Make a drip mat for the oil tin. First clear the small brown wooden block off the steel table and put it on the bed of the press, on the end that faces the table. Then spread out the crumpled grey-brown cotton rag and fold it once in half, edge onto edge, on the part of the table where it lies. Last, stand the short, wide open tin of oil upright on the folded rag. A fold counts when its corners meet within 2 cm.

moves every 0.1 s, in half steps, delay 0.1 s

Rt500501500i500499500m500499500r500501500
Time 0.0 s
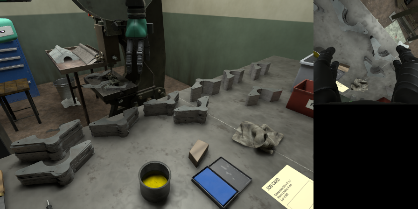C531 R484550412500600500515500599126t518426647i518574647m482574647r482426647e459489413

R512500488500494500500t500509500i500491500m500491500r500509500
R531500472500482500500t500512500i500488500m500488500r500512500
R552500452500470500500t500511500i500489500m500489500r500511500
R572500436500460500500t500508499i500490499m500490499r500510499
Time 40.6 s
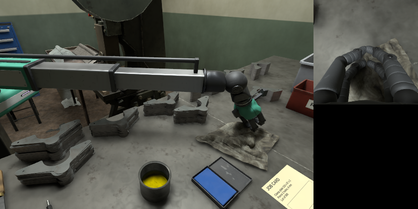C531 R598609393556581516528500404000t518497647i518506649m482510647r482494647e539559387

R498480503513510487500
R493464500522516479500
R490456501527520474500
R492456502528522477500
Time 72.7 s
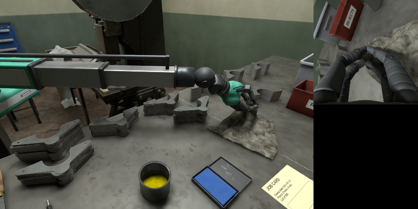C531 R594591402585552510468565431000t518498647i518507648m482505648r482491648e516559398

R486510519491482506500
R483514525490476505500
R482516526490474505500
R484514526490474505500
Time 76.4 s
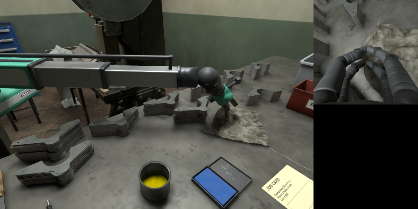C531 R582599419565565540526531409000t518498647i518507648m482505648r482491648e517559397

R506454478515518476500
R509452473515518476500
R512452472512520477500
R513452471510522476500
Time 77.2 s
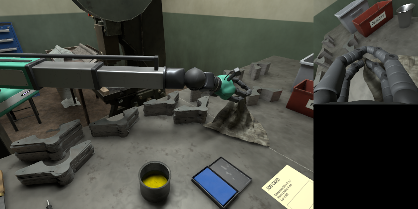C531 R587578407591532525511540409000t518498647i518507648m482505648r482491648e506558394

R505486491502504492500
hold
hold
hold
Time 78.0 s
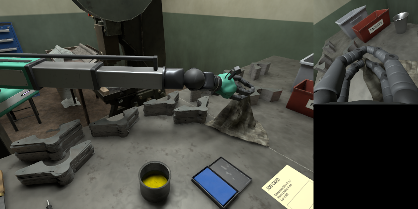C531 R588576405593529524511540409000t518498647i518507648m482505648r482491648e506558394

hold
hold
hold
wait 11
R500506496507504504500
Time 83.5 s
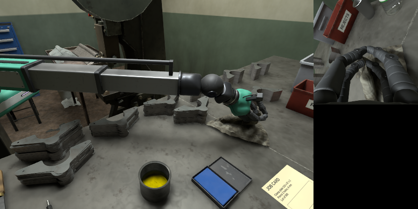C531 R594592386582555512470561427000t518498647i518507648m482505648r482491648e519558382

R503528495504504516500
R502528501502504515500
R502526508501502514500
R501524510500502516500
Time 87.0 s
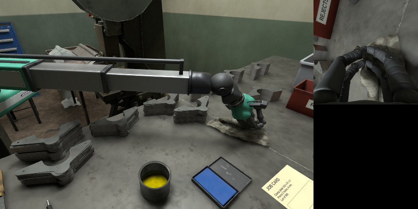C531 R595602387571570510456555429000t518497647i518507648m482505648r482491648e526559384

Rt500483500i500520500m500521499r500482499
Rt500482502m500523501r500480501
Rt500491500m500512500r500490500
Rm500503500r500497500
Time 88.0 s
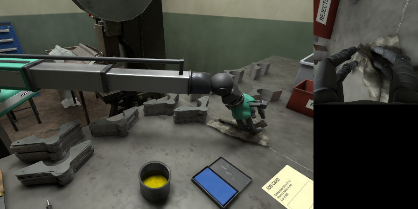C531 R595602387571570510456555429036t518474646i518526647m482526646r482474646e526559384

R497480501491494485500
R495470501485492479500
R495466497480492476500
R497476493477500484500
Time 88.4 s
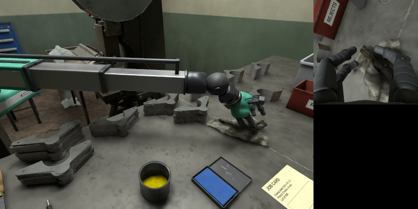C531 R594596387578561508466553422036t518474646i518526647m482526646r482474646e520559386

R501494487474512496500
R505510484475520506500
R504518482480526514500
R506520483483528516500
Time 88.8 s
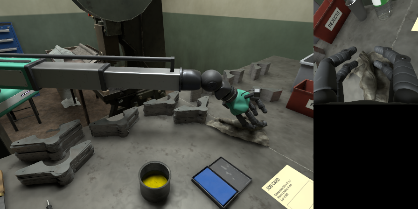C531 R595596383579561489459538417036t518474646i518526647m482526646r482474646e522559394

R508518484485530517500
R508516484483530516500
R508510484483530516500
R507504481483530516500
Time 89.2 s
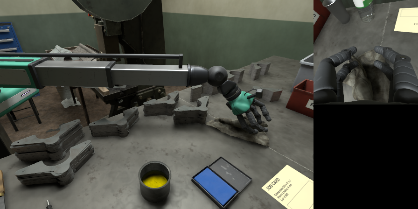C531 R596600379566567465437522425036t518474646i518526647m482526646r482474646e532559403

R506498483483530513500
R508492486480530509500
R508488484480530509500
R506488487484524507500
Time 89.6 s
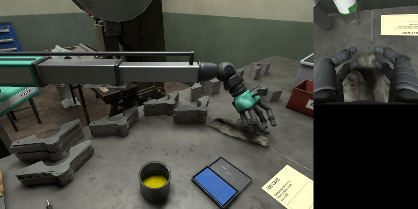C531 R597599374549565442420507440036t518474646i518526647m482526646r482474646e543559411

R504488493488516504500
hold
R501498498497502501500
hold
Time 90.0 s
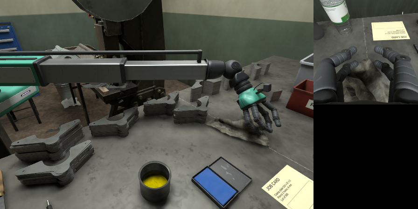C531 R597597373541562433415500448036t518474646i518526647m482526646r482474646e547559414

hold
R501510498505502503500
R501520498510506506500
R504530498515510509500
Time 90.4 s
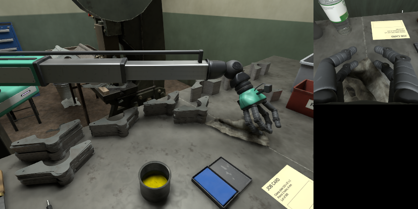C531 R597599372538566435413500450036t518474646i518526647m482526646r482474646e549559413

R504536498522512511500
R505538496523514512500
R502534497522512511500
R501524498516508508500
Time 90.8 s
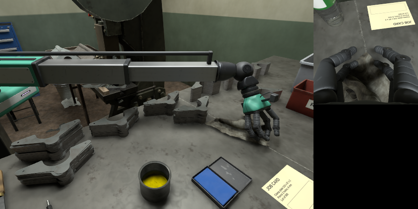C531 R598607372526578443409500459036t518474646i518526647m482526646r482474646e557559408

R501514498511504505500
hold
hold
hold
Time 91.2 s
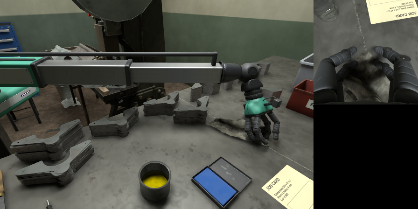C531 R598609372523581447408500460036t518474646i518526647m482526646r482474646e559559406

Rt500504500i500495499m500497500r500504500
Rm500496500
Rt500504500i500495500
Rt500504500i500496500m500496500r500504500
Rt500504500i500496500m500496500r500504500
Rt500504500i500495500r500504500
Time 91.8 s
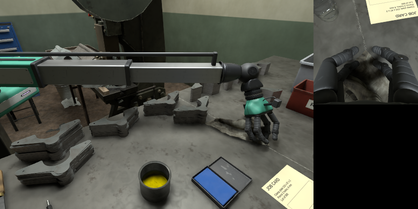C531 R598609372523581447408500460024t518480646i518520646m482523646r482477646e559559406

Rt500504500i500496500m500496500r500504500
Rt500504500i500496500m500496500r500504500
Rt500504500i500495500r500504500
Rt500504500m500496500r500504500
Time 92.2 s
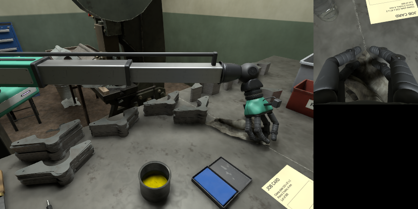C531 R598609372523581447408500460015t518485646i518515646m482520646r482481646e559559406

Rt500504500i500496500r500504500
Rt500504500i500495500m500496500r500504500
Rt500504500m500496500r500504500
Rt500504500i500495500r500504500
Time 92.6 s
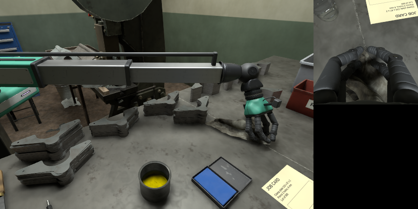C531 R598609372523581447408500460004t518490646i518510647m482518646r482486646e559559406

Rt500504500i500495500m500496500
Rt500504500i500495500m500496500r500504500
Rt500504500i500495500r500504501
Rt500505500i500494500m500496501
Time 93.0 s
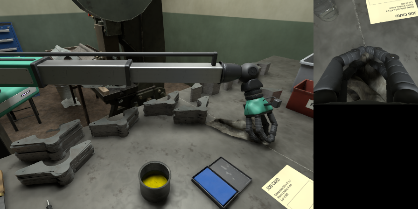C531 R598609372523581447408500460000t518493647i518507647m482515646r482489646e559559406

Rt500506500m500496501r500504501
Rt500506499i500494498m500495500r500505500
Rm500494500r500506500
Rm500494500r500506500
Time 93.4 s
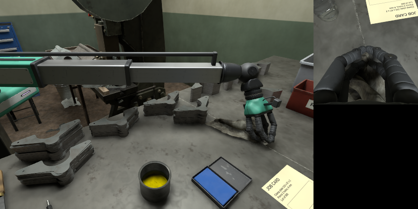C531 R598609372523581447408500460000t518495649i518507649m482512647r482494647e559559406

Rm500494500r500506500
Rm500493499
Rt500508496i500489495m500492496r500508496
Rt500517492i500476488m500479490r500520489
Rt500525485i500464477m500467480r500532479
Rt500529481i500459470m500461475r500537473
hold
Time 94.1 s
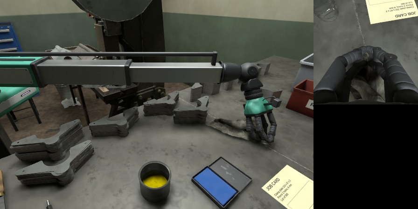C531 R598608372523581447408500460000t518497647i518506649m482511647r482496647e559559406

Rt500528482
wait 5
R503500499
R499492497493500496500
R496480495484500492500
R491466492476502490500
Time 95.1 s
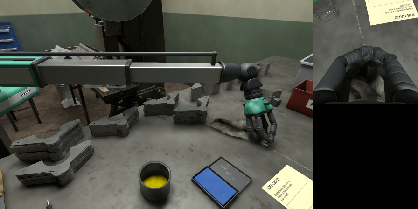C531 R597606371525578443408500460000t518497647i518506649m482511647r482496647e557558408

R489458487471502487500
R485458479472502488500
R480464471479506492500
R478476463487510494500
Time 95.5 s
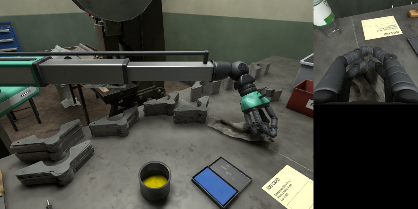C531 R594598366529564428407500463000t518497647i518506649m482511647r482496647e551559411

R478486456490512496500
R477492453494512499500
R477498453500512500500
R475502452502514501500
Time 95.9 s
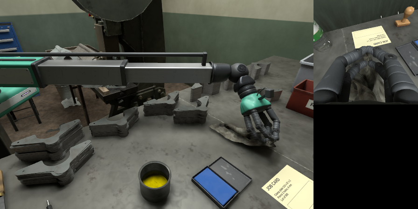C531 R589596356523560423404500472000t518497647i518506649m482511647r482496647e549559404

R477508453504514500500
R480516455511510502500
R482524456516508505500
R487534464522504506500
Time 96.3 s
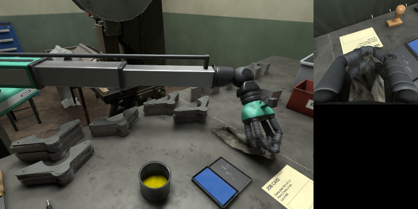C531 R584599346515566426402500480000t518497647i518506649m482511647r482496647e549559394

R491542473527502505500
R492534479525502506500
R496522488517500503500
R499512495509500501500
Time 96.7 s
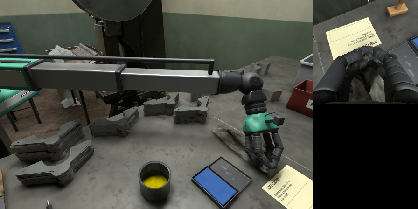C531 R582607341512578438402500481000t518497647i518506649m482511647r482496647e550559383

hold
hold
R500500500
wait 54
Rt500526483i500461472m500463476r500535475
Rt500513491i500475484m500476487r500521486
Rt500492497i500501495m500498496r500496496
Rt500483499i500516498m500511499r500482499
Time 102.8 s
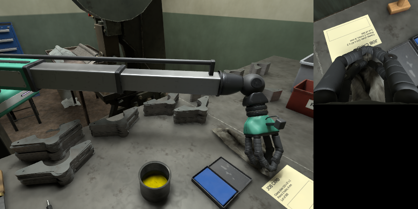C531 R582607341512579440402500481000t518496647i518506648m482511647r482495647e550559382

Rt500483500i500517500m500514500r500481500
Rr500484502
Rt500495501m500506501r500493501
Rm500501500r500499500
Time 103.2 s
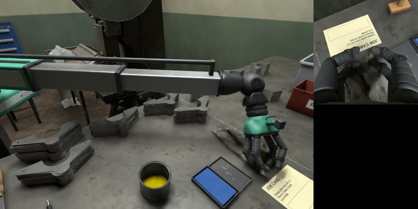C531 R582607341512579440402500481027t518478646i518521647m482523646r482477646e550559382

Rr500501500
Ri500501500
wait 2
R501486503489500498500t500495500i500505500m500505501r500495501
R500470504479498496500
R498456511471494494500m500504500r500496500
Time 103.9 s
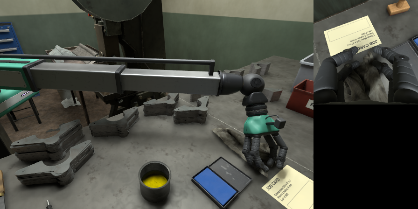C531 R582605342513575435402500481034t518475647i518525647m482525647r482475647e549559386

R499448513467488492500
R499456521475474492500
R500470523483462494500r500499500
R500482523490458496500
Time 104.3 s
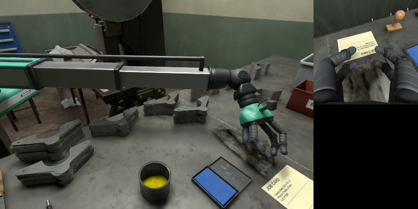C531 R582595345527560424406500466039t518472647i518528647m482528646r482473647e539559394

R502490524495456497500
R500494523498454499500
R500498523498454499500
R503498523500456500500
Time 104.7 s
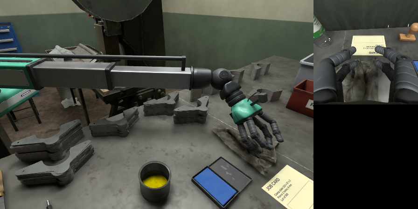C531 R583593351553556436423500436039t518472647i518528647m482528646r482472647e524559392

R503500523500456500500
R502500524501456498500
R502502524501456498500
R503500523500454500500
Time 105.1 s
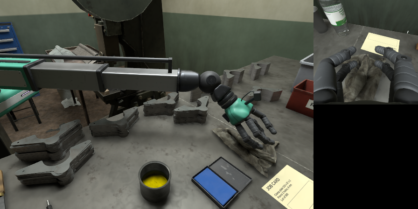C531 R584593357571556457448500414039t518472647i518528647m482528646r482472647e515559386

R503500523500454500500
R502500520500456500500
R501500522500454500500
R504502524500454500500
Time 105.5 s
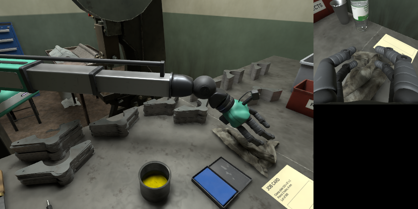C531 R585593362581556483480500402039t518472647i518528647m482528646r482472647e510559376

R504502524500454500500
R504502524500454500500
R504502521500456500500
R504504516501466503500
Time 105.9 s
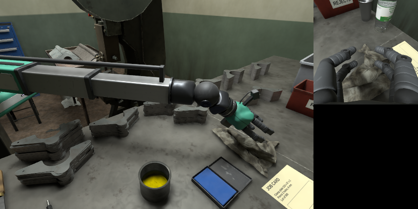C531 R586593368582556512514500401039t518472647i518528647m482528646r482472647e512559366

R502506513500478504500
R500504507
hold
R500500500
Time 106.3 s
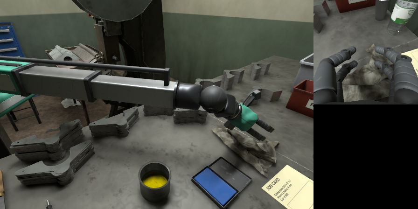C531 R586594371578558523528500404039t518472647i518528647m482528646r482472647e514559363

hold
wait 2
R500502500500508500500t500498500i500502500m500502500r500498500
R500502500499516502500
R499504502501526503500i500502500
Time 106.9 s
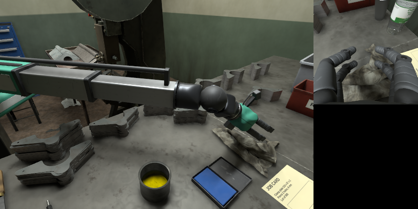C531 R586594370579558519524500403041t518471647i518528647m482529646r482471647e513559366

R499506502500534504500
R499506502500536504500
R498506499500536504500
R500508500500534504500
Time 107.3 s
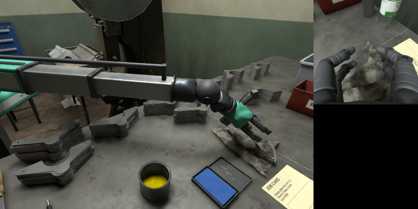C531 R586596370580560500499501400043t518470647i518530647m482530646r482470647e512559377

R500508500500534504500
R500512500500536507500
R500518500503534511500
R504528498506526518500
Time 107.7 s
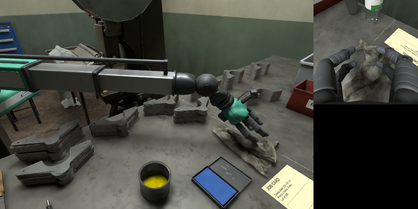C531 R586598369574564479473500404043t518470647i518530647m482530646r482470647e516559387

R505536499509516524500
R504532498508508521500
R501520498506502513500
R500508500503500507500
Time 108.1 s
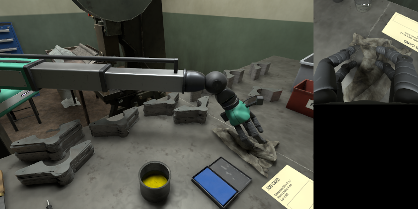C531 R586605369561575476463500407043t518470647i518530647m482530646r482470647e524559387

hold
hold
R500500500
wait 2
Rt500506500i500495500m500495500r500505500
hold
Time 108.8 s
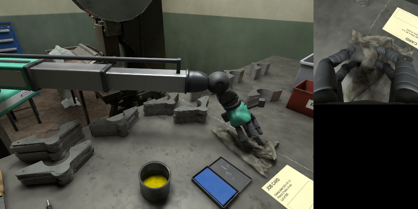C531 R586606369560577476463500407041t518472647i518529647m482529646r482471647e525559387

Rt500506500i500495500r500505500
Rt500506500i500495500m500495500r500505500
Rt500506500i500495500m500495500r500505500
Rt500506500i500495500r500505500
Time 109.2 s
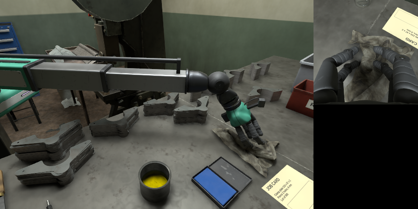C531 R586606369560577476463500407026t518480647i518523647m482523646r482478647e525559387

Rt500506500i500495500m500495500r500505500
Rt500506500i500495500m500495500r500505500
Rt500506500i500495500m500495500r500505500
Rt500506500i500495500m500495500r500505500
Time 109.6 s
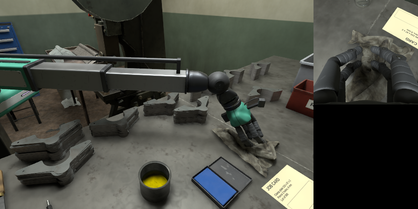C531 R586606369560577476463500407013t518488647i518517647m482518647r482483647e525559387

Rt500506500i500495500m500495500r500505500
Rt500506500i500495500m500495500r500505500
Rt500506500i500495500m500495500r500505500
Rt500506500i500495500m500495500r500505500
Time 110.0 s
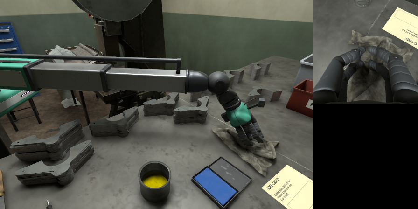C531 R586606369560577476463500407000t518495647i518511647m482512647r482489647e525559387

Rt500505500i500494500m500495500r500505500
Ri500494500m500495500r500506500
Rt500503499i500492499m500494500r500506500
Ri500491498m500494499r500506499
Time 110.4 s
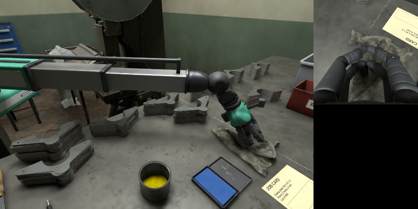C531 R586606369560577476463500407000t518496648i518509649m482509648r482493648e525559387

Ri500491498m500492499r500507499
Rt500506497i500492496m500493497r500507497
Rt500514492i500480489m500481490r500519490
Rt500523486i500468480m500469480r500532480
Rt500528481i500460472m500461472r500539472
Rr500539472
R501496503499498497500
R501488505495494492500t500527483
